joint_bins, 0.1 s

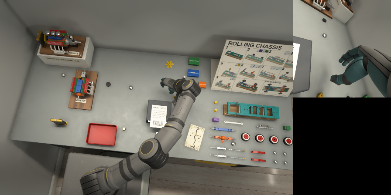R joints 63 64 53 56 -10 68 -80, 535 -247 108, 0 0 -100, 66 75 0, 38, tips 13 14 105, 18 65 105, 4 65 105. Torso joints 522. Base. Camera 136 -186 1153, 31 3 -95, 11 -99 0

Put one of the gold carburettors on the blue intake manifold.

128 134 125 123 128 125 126 121 128 128 128 128 128 128 128 128 128 128 128 128 128
